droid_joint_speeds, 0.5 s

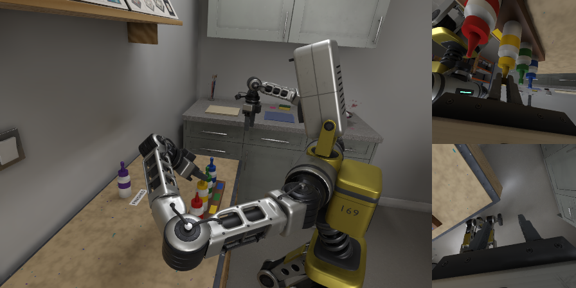R joints 128 59 -109 93 -70 103 -150, 431 -329 1068, 0 0 -100, 5 -100 0, 60. L joints 88 62 -72 100 -39 91 -70, 367 178 1051, -33 -69 -64, 90 -43 0, 12. Torso joints 352. Base. Camera -21 774 1481, 46 -79 -40, -85 -52 6

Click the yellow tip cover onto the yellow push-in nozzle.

[0.00, 0.00, 0.00, 0.00, 0.00, 0.00, 0.00, 0.46, 0.01, 0.00, 0.01, 0.00, 0.00, 0.00, 0.01, 1.00, 0.000, 0.000, 0.000, 0.000]
